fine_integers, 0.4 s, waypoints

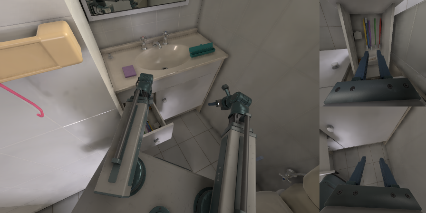R 603 -137 698, 49 26 -83, 48 -88 0, 42. L 435 275 661, -13 7 -99, -73 66 14, 24. Camera 28 24 1348, 55 20 -81, 34 -94 0
60317,-13668,69801,-27919,-7138,-8406,4175,43489,27484,66133,12375,-27786,-1750,2435

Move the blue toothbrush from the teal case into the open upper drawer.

done
